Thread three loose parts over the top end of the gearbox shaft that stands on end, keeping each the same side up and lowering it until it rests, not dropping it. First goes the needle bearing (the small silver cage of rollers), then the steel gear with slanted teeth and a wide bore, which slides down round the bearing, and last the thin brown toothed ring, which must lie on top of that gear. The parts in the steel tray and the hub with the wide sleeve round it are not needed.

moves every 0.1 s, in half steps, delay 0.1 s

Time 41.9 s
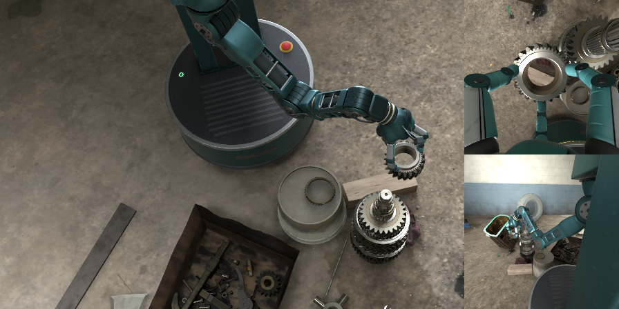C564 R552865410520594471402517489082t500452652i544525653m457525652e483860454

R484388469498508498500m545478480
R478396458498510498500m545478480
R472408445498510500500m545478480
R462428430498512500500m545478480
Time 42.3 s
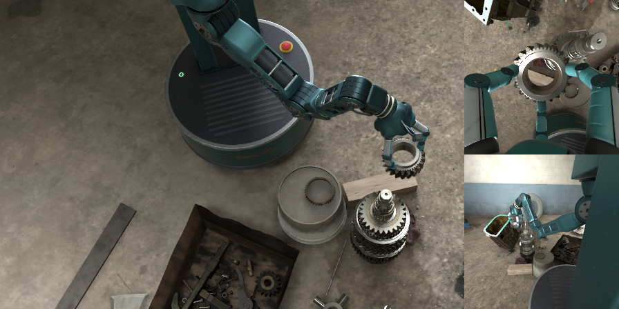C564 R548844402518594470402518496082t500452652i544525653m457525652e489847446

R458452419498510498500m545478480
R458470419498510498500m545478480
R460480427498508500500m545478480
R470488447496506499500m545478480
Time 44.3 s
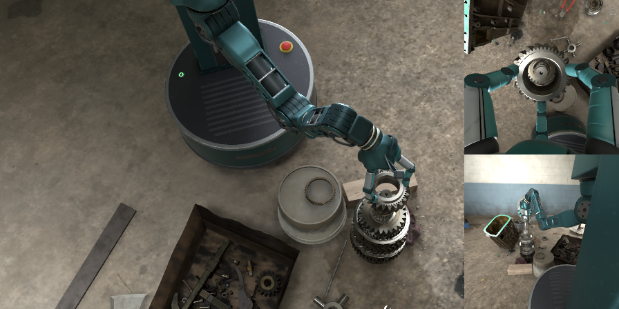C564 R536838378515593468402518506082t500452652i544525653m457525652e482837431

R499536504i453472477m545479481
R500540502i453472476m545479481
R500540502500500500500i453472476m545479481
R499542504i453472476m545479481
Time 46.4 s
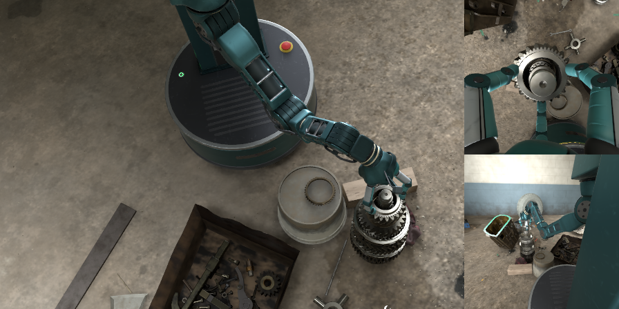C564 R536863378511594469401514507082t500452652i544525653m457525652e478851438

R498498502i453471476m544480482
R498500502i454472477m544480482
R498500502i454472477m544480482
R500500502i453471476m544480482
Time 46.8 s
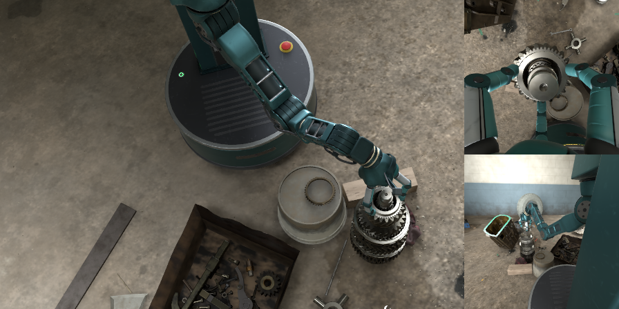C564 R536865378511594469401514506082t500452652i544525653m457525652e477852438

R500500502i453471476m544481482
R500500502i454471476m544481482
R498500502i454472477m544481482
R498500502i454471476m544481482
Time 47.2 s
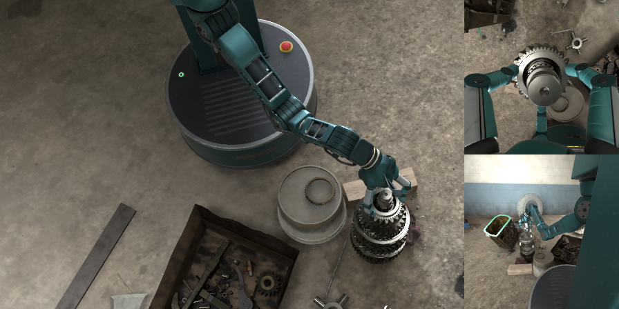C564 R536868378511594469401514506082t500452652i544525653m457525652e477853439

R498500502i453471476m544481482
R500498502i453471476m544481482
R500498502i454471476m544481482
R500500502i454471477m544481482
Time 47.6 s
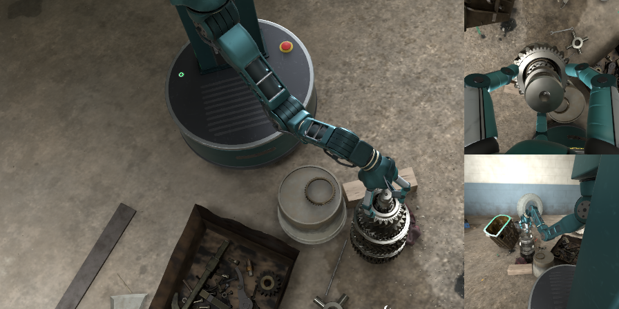C564 R536870378511594469401514507082t500452652i544525653m457525652e476854440

R498502502i454471476m544481482
R498500502i454471476m544481482
R498500502i454471476m544481482
R500498502i454471476m544481482
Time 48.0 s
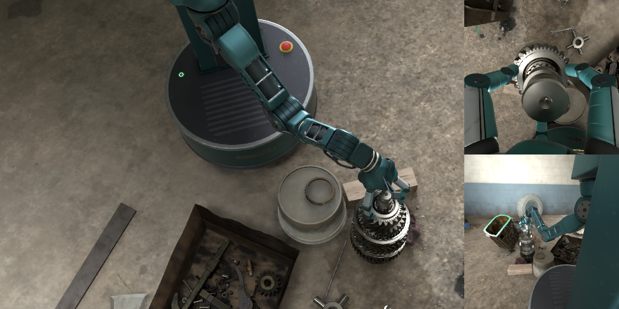C564 R536872378511594469401514506082t500452652i544525653m457525652e476855440

R500498502i454471476m544481482
R500496502i454471476m544481482
R498494502i454471476m544481482
R498496502i454471477m544481483
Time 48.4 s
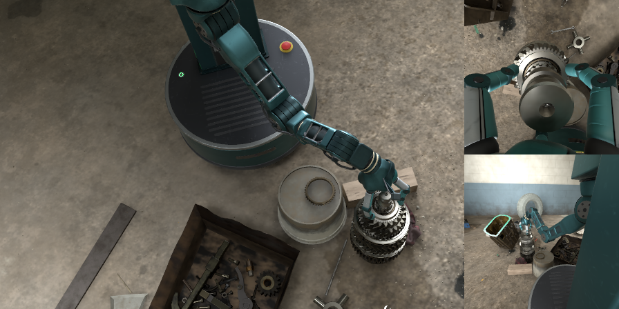C564 R536874378512594469401514506082t500452652i544525653m457525652e475856441

R498500502i454471477m544482483
R500502502i454471477m544482483
R500504502i454471477m544482483
R500490502t501533490i455472477m544482483
Ri455472478m544482483
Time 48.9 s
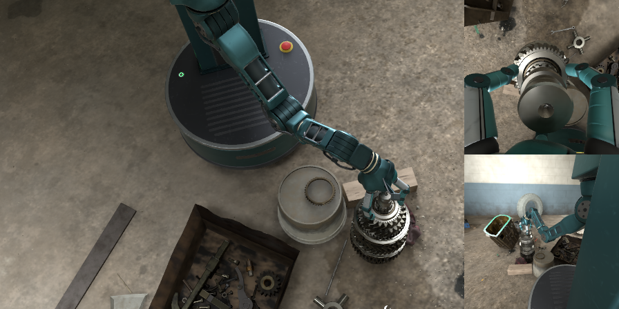C564 R536874378512594469401515506082t500452652i544525653m458524652e475856441

Ri454471476m544482483
Ri453471476m544482483
Ri454471476m544482483
Ri454471477m544482483
R500490502498500500500i454471477m544482483
Ri454471476m543482483
Ri454471476m543482483
Ri454471476m543482483
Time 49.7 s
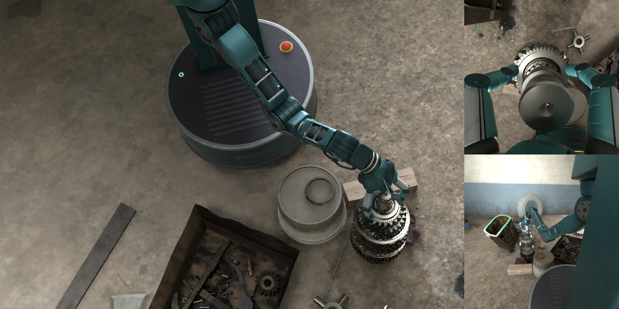C564 R536874378511594469401514507082t500452652i544525653m458525652e475856441

Ri454471476m543482483
Ri454471476m543483483
Ri454471476m543483483
Ri454471476m543483483
R500498500500500500500t501527493i462476484m535484489
Rt500511499i484490497m514494498
R498496502t500499500i501500500m500500501
Rt500499500m499501500
Rt500499500i501501500m499501500
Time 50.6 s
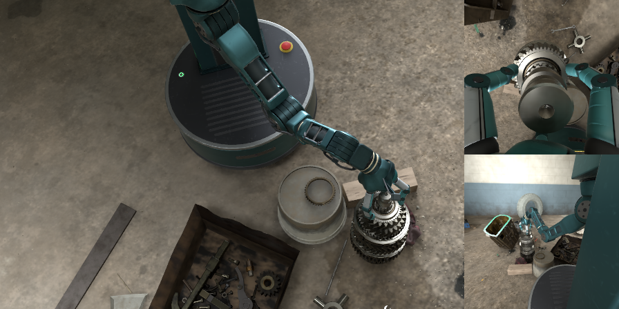C564 R536874378512595470401514507084t500451652i544526653m456525652e475855440

Rt500499500i501501500m499501500
Rt500495500i504502500m496502500
Rt500488500i510506500m492505500
Rt500486500i510506500m490506500
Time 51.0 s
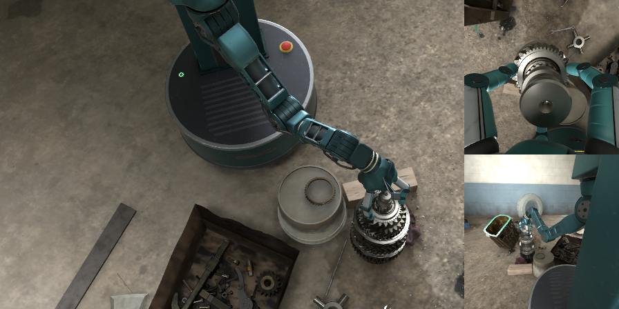C564 R536873378512594469401514507089t500448652i547527653m454526653e475855441

R500502500t500491500i506504500
Rt500497500
hold
R500498500
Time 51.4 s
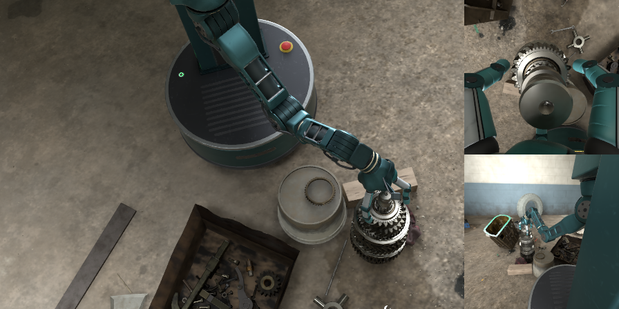C564 R536873378511594469401514507112t500435653i556532653m445532653e475856441

R500480500
R500456500
R500428498
R498412502500500498500
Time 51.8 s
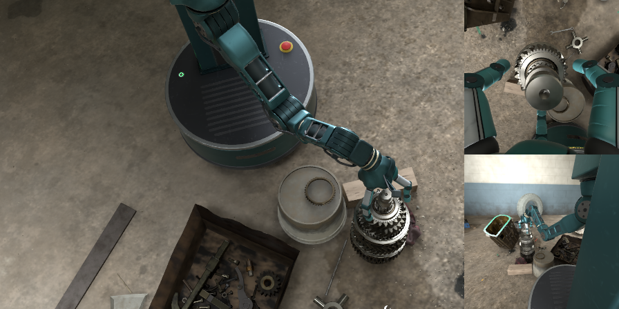C564 R536865378511594469401514506112t500435653i556532653m444532653e477852438

R484414514499504492500
R464432527498510484500
R445472540498516475500
R434506549498518469500
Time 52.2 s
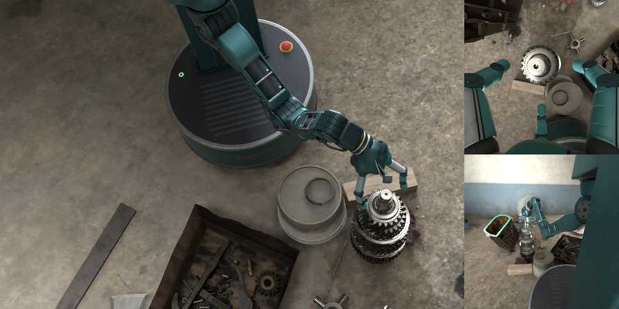C564 R529851383520592466404526513112t500435653i556532653m444532653e475853438

R430524552499520467500
R430526552499520467500
R431528554499520467500
R429534554499520467500
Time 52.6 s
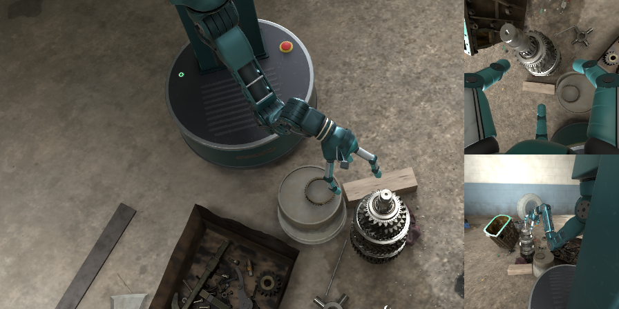C564 R516855393535585461414546523112t500435653i556532653m444532653e464867447

R430548552499518467500
R434566551501516468500
R445584542502512472500
R457598532503508478500
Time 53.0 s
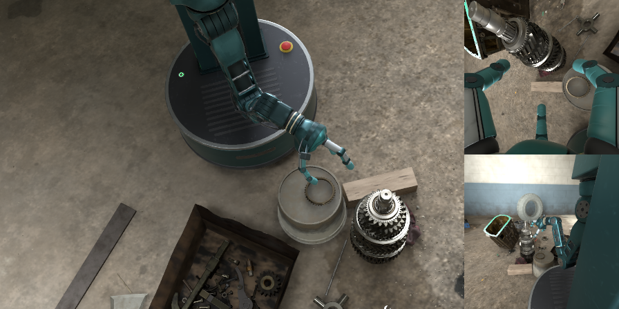C564 R503866404549575455431565533112t500435653i556532653m444532653e445883470

R471608518504504486500
R482614510505498491500
R490614502507496493500
R492612501507496495500
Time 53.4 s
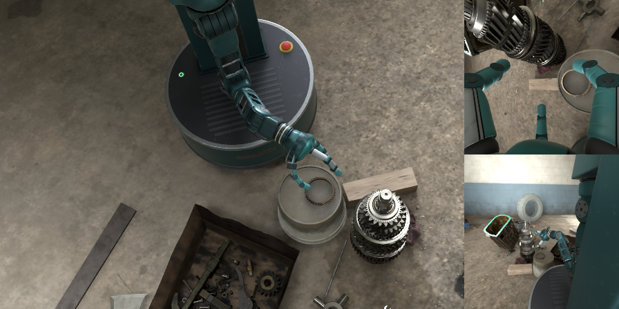C564 R497889408556571457439570536112t500435653i556532653m444532653e432886494

R494602501505494497500
R496588499505496497500
R498566500504496499500
R498546500502498498500
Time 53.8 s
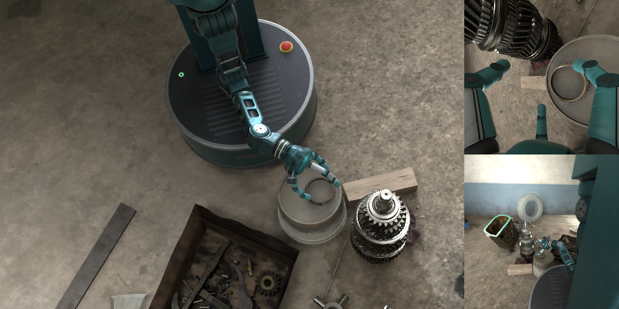C564 R496911408560571463440571537112t500435653i556532653m444532653e431886499

R498524500
hold
hold
hold
hold
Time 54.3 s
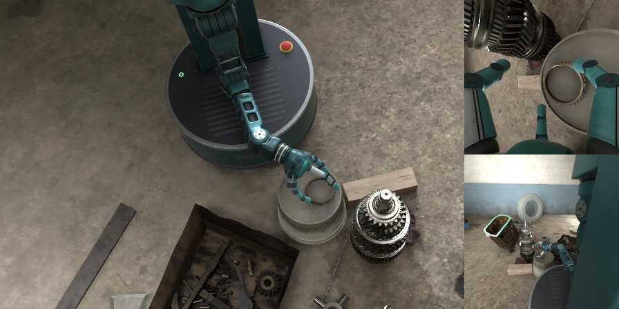C564 R496914408560571463440571537112t500435653i556532653m444532653e431886499

hold
R502502498
hold
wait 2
R500510500
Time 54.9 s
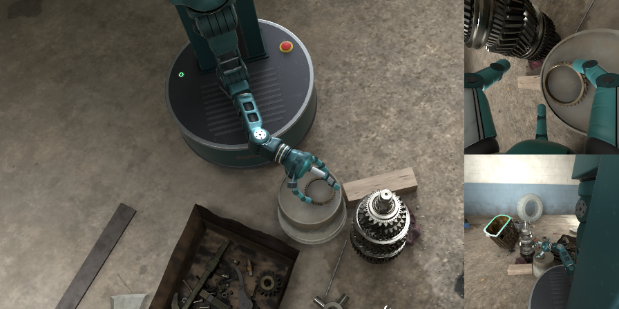C564 R496914408560571463440571537112t500435653i556532653m444532653e431886498

R500520498
R500524498
R500522498
R500518500
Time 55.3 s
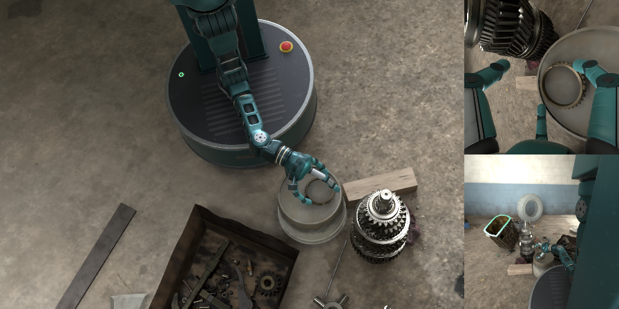C564 R496918407560571463440571537112t500435653i556532653m444532653e431886498

R500512500
R500506500
hold
hold
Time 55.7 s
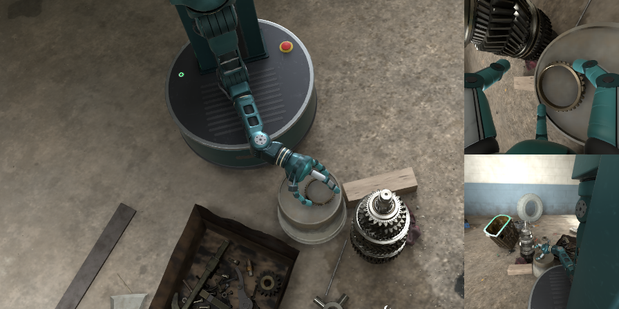C564 R496920407560571463440571537112t500435653i556532653m444532653e431886498

Rt500492500i491495500m509495500
Rt500490500i479488500m520488500
Rt500480496i489493504m511494504
Rt500476491i492495499m521488497
Rt500478491i482490499m521488497
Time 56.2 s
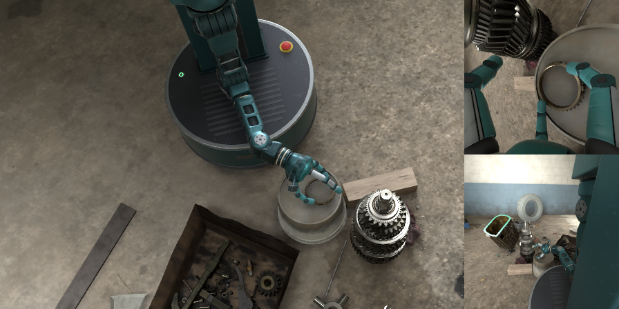C564 R496920407560570463440571537111t500415649i547527655m454527655e431886498

Rt500485494i482490499
Rt500491496i479488499m518490497
Rt500492497m518490497
Rt500492496
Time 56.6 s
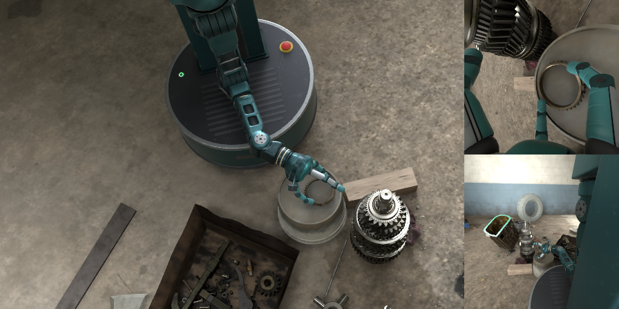C564 R496920407560571462440571537123t500398642i547527655m454526654e431886498

Rt500493497m519490497
Rt500493496m519490497
hold
hold
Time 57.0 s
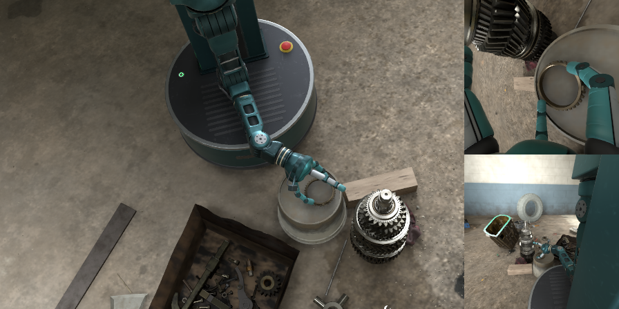C564 R496920407560571462440571537129t500389637i547527655m454526654e431886498

R502494502
R502480500
R502456498
R505436497
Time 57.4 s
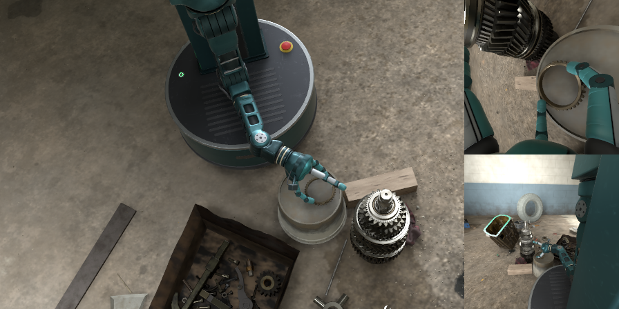C564 R497917407560571463440571537129t500388637i547527656m454526654e431886498

R511418492500498500500
R520404485
R525400480500498500500
R528400478500496500500
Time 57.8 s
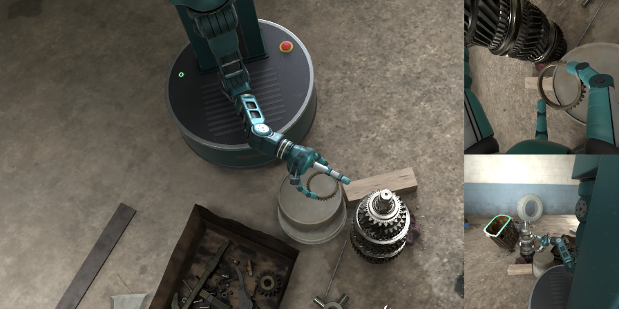C564 R500896404560571464439571536129t500388637i547527656m454526654e433886491

R530398476
R532398476500498498500
R532400476500498498500
R530400478500496500500
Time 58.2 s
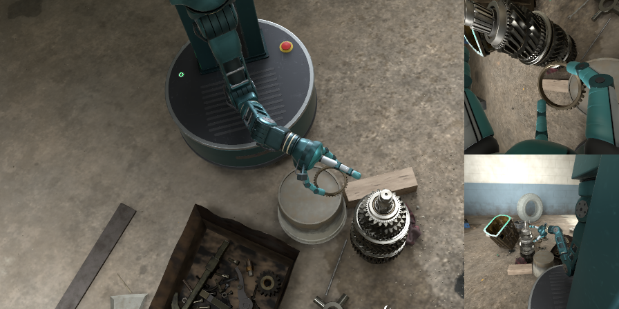C564 R507875399562571465439571535129t500388637i547527656m454526654e440884475

R530400478500496500500
R530400476
R532402474500498500500
R536402473500496500500
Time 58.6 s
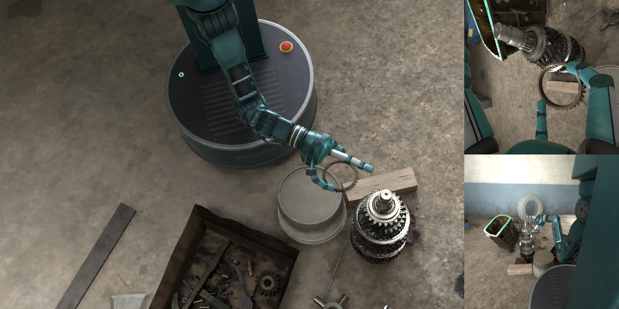C564 R513856395562571466438571534129t500388637i547527656m454526654e447880461

R546412464
R557426456498496500500
R568448448
R575468442
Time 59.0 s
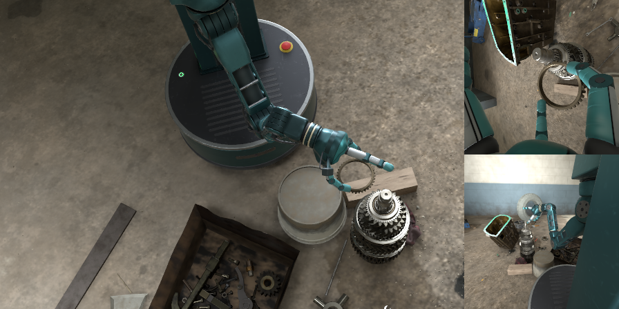C564 R523839386563571468437571532129t500388637i547527656m454526654e458867444

R573484446500498498500
R559494454
R541504468
R525514480498500500500
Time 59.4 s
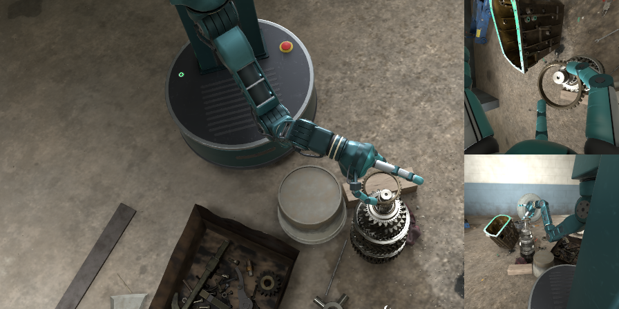C564 R538835376563571469437570532129t500388637i547527656m454526654e467857436

hold
R503504496498500500500
R500500500
hold
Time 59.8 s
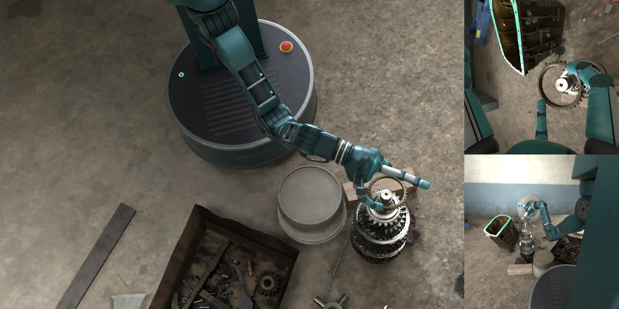C564 R540837374563571469436571531129t500388637i547527656m454526654e468857436

hold
hold
R498516502500500502500
R498534502
R498544502500500502500
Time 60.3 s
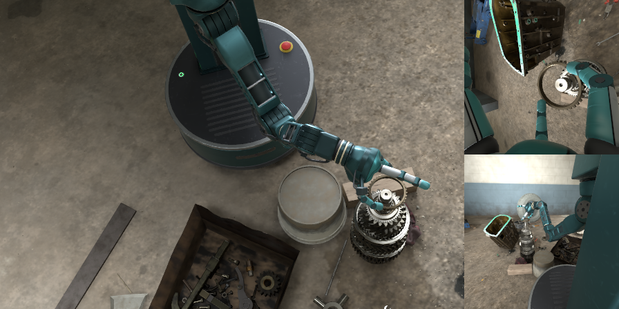C564 R540839374563571469436570531129t500388637i547527656m454526654e467857437

R500548500
R500550500
R500552500
R500544500498500502500
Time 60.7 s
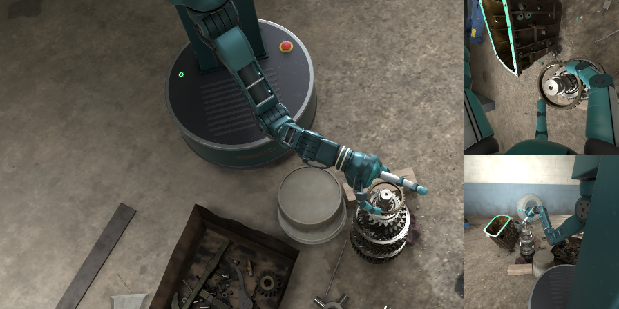C564 R540849374562572469435570531129t500388637i547527656m454526654e465862441

R500540502
R500530502
R500522500
R500510500
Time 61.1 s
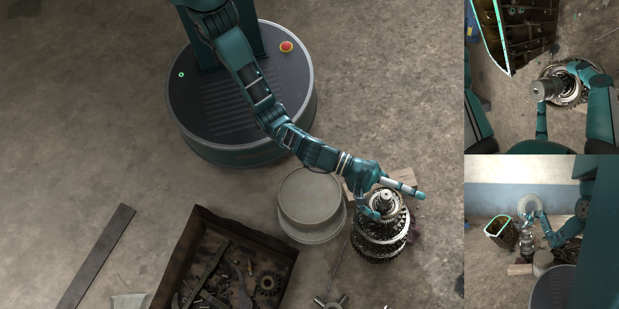C564 R540858374562572468435570530129t500388637i547527656m454526654e463866444

hold
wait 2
R500502500502500500500
R498504498
R498508498502500498500
